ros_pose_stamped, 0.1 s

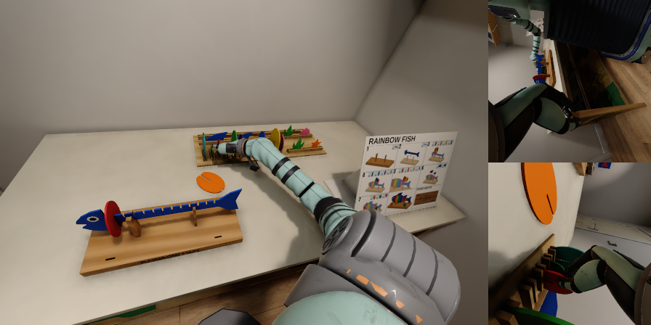R 586 -448 827, 76 -30 -57, 46 88 14, 1, tips 13 31 105, 17 43 106, 4 46 106. L 318 530 852, 53 -4 -84, 5 100 -1, 10, tips 13 -28 104, 18 -51 105, 3 -51 105. Base. Head -45 37. Camera 145 -61 1326, 45 -57 -69, -70 -71 13
right_pose: {position: {x: 0.5861, y: -0.4481, z: 0.8266}, orientation: {x: 0.242, y: 0.852, z: -0.046, w: 0.461}}
right_gripper: {position: 0.0009}
right_thumb: {thumb_x: 0.0126, thumb_y: 0.0308, thumb_z: 0.1050}
right_index: {index_x: 0.0171, index_y: 0.0430, index_z: 0.1056}
right_middle: {middle_x: 0.0036, middle_y: 0.0456, middle_z: 0.1056}
left_pose: {position: {x: 0.3184, y: 0.5297, z: 0.8518}, orientation: {x: 0.024, y: 0.960, z: -0.012, w: 0.278}}
left_gripper: {position: 0.0105}
left_thumb: {thumb_x: 0.0126, thumb_y: -0.0278, thumb_z: 0.1042}
left_index: {index_x: 0.0179, index_y: -0.0509, index_z: 0.1052}
left_middle: {middle_x: 0.0030, middle_y: -0.0508, middle_z: 0.1050}
base: {forward: 0.0000, left: 0.0000, turn_left: 0.000}
head: {pan: -0.787, tilt: 0.647}

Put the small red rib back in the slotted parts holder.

right_pose: {position: {x: 0.5834, y: -0.4471, z: 0.8242}, orientation: {x: 0.242, y: 0.853, z: -0.047, w: 0.460}}
right_gripper: {position: 0.0000}
right_thumb: {thumb_x: 0.0143, thumb_y: 0.0367, thumb_z: 0.1029}
right_index: {index_x: 0.0170, index_y: 0.0423, index_z: 0.1049}
right_middle: {middle_x: 0.0037, middle_y: 0.0441, middle_z: 0.1046}
left_pose: {position: {x: 0.3186, y: 0.5296, z: 0.8519}, orientation: {x: 0.024, y: 0.960, z: -0.012, w: 0.278}}
left_gripper: {position: 0.0107}
left_thumb: {thumb_x: 0.0127, thumb_y: -0.0275, thumb_z: 0.1043}
left_index: {index_x: 0.0179, index_y: -0.0510, index_z: 0.1052}
base: {forward: 0.0001, left: 0.0001, turn_left: 0.000}
head: {pan: -0.786, tilt: 0.647}
